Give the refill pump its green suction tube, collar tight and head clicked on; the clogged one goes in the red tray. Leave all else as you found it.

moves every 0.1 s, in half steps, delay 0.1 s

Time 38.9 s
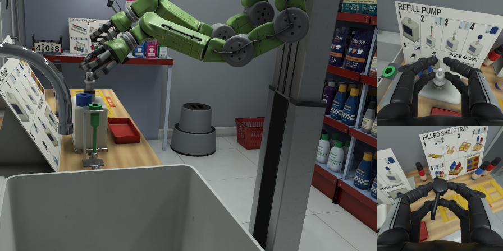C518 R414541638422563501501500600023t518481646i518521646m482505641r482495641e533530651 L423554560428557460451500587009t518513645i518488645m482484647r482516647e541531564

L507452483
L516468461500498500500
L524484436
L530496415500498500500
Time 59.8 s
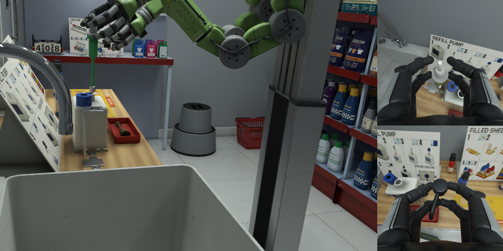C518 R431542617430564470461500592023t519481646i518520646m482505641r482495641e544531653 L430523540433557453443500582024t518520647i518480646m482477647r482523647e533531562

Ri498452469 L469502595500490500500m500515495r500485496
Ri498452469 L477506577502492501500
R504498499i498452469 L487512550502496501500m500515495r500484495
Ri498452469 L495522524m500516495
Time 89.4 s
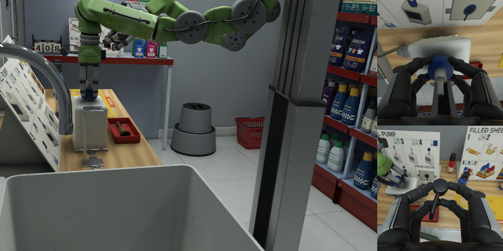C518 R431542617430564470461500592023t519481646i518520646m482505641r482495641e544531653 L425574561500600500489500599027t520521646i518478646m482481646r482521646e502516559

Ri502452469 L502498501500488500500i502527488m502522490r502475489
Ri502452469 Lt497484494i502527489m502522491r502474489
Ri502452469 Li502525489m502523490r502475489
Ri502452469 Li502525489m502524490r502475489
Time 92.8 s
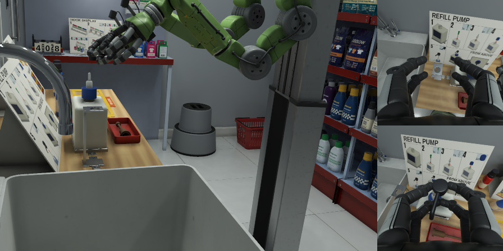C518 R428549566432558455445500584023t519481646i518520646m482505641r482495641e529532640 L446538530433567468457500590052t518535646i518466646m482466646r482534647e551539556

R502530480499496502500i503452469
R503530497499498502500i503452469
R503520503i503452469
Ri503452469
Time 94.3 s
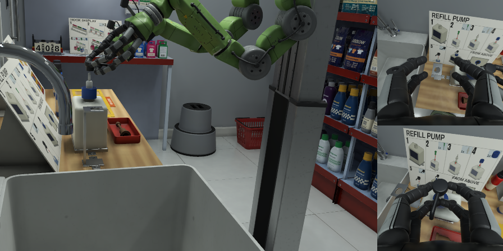C518 R428555563432558454444500583023t519481646i518520646m482505641r482495641e529534639 L446538530433567468457500590052t518535646i518466646m482466646r482534647e551540556

R500512500i503452469
R498516499i503452469
R500522500i503451469
R502522501i503452469
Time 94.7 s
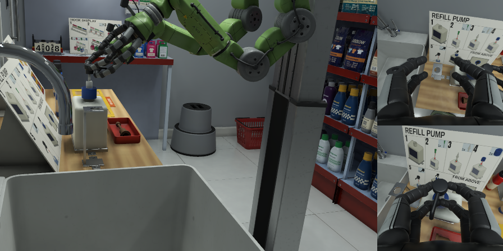C518 R427558562432557454444500583023t519481646i518520646m482505641r482495641e529536639 L446538530433567468457500590052t518535646i518466646m482466646r482534647e550541556

R503528503i503452469
R503532503i503451469
R501538502i503451469
R501532502i503451469
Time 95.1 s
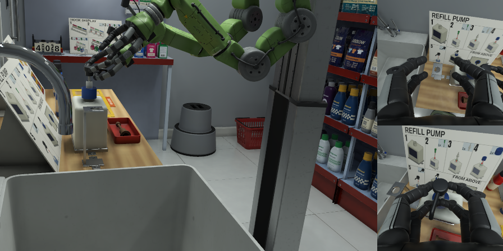C518 R427560562431556454444500583023t519482646i518521646m482505641r482495641e529537639 L446538530433567468457500590052t518535646i518466646m482466646r482534647e550541556

R503514503
R501504502
R501494502
R501492502
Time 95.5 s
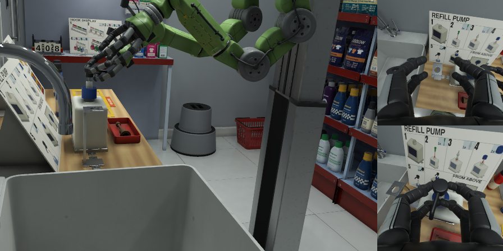C518 R427560563432557454444500583023t519481646i518520646m482505641r482495641e529537639 L446538530433567468457500590052t518535646i518466646m482466646r482534647e550541556

R501492502
L503498503499500502500
L503498503
Rt500535480i500453470m500471479r500529479
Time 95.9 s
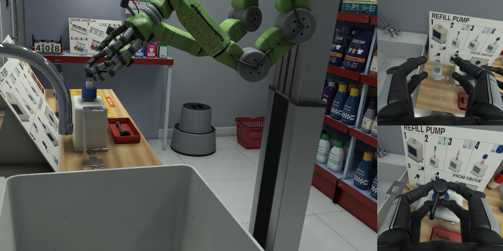C518 R427560563433558454444500583023t519481646i518520646m482505641r482495641e529536639 L446538530433567468457500590052t518535646i518466646m482466646r482534647e551541556

Rt500518493i500474490m500485492r500516492
Rt500499500i500499500m500499500r500501500
Ri500501500m500501500r500499500
Rt500499500i500501500m500501500
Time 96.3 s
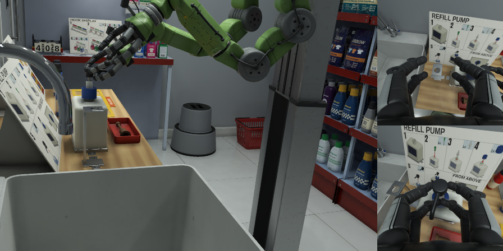C518 R427559563432558454444500583027t518479647i518522647m482507642r482494642e529536639 L446538530433567468457500590052t518535646i518466646m482466646r482534647e551541556

R504500501t500499499i500502499m500501499r500499499
Rt500498500i500503500m500502500r500498500
Rt500491500i500509500m500515503r500485503
Rt500487500i500512500m500522504r500477504
Rt500491500i500509500m500521504r500479504
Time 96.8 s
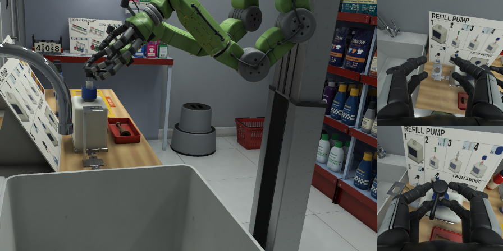C518 R427559563432558454444500583039t518473647i518528647m482515643r482485643e529536639 L446538530433567468457500590052t518535646i518466646m482466646r482534647e551541556

Ri500504500m500514502r500486502
Rr500493501
Rm500504500
R510490507
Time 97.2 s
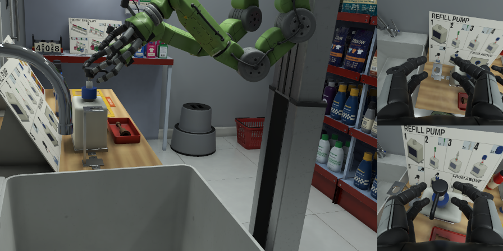C518 R427559563432558454444500583052t518466647i518534646m482532646r482468646e529536639 L446538530433567468457500590052t518535646i518466646m482466646r482534647e551541556

R521478515r500499500
R533466523
R543456530t500499500i500501500r500499500
R549450538t500496500i500504500m500504500r500495500
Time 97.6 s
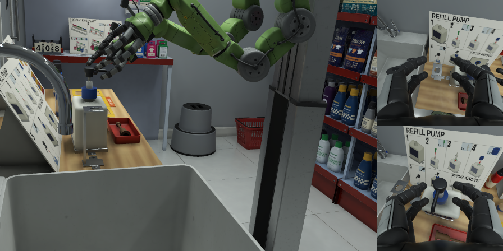C518 R432554566432558454444500583052t518466647i518534646m482534646r482467646e534536643 L446538530433567468457500590052t518535646i518466646m482466646r482534647e551541556

R549448546501502498500
R546448556503506497500
R543450563504506495500
R539456558504506495500
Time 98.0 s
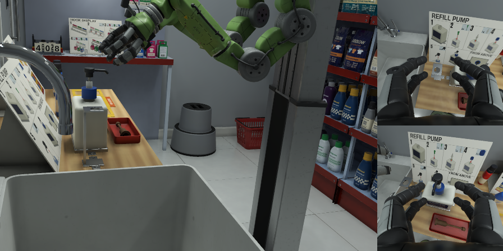C518 R442543576432559456446500584059t518462647i518537646m482537646r482462646e542534649 L446538530433567468457500590052t518535646i518466646m482466646r482534647e551541556

R530468545504506495500
R517480526
R507490511
hold
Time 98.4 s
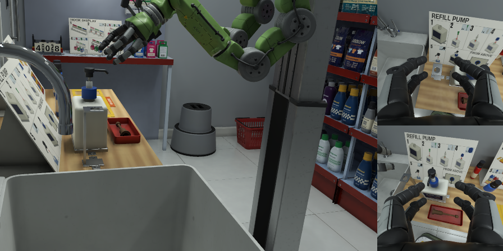C518 R447537585432561459448500585059t518462647i518537646m482537646r482462646e545533652 L446538530433567468457500590052t518535646i518466646m482466646r482534647e550541556

hold
hold
L504498501
hold
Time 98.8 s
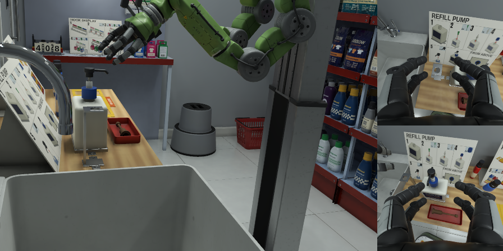C518 R447537585432562459448500586059t518462647i518537646m482537646r482462646e545533652 L446538530433567468457500590052t518535646i518466646m482466646r482534647e551541556

hold
hold
hold
hold
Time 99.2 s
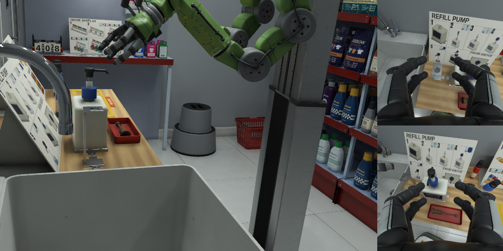C518 R447537585432562459448500586059t518462647i518537646m482537646r482462646e545533652 L446538530433567468457500590052t518535646i518466646m482466646r482534647e551541556

hold
hold
hold
hold
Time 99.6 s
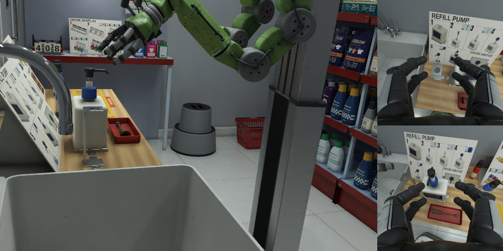C518 R447537585432562459448500586059t518462647i518537646m482537646r482462646e545533652 L446538530433567468457500590052t518535646i518466646m482466646r482534647e551541556

done
